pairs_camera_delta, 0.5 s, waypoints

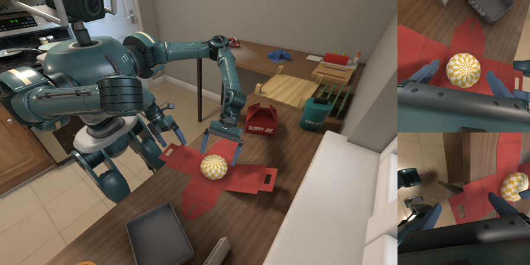R -108 45 796, 45 80 40, 77 -13 -62, 110. L 68 86 677, -28 95 14, -90 -31 31, 110. Base. Camera 583, -2 -76 -65

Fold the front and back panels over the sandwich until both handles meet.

R: position x=+0 y=+0 z=+0 | L: position x=+83 y=-30 z=-35 rotation rx=-2.6 ry=-32.1 rz=+6.2 | base forward=+0 left=+0 turn_left=+0.0
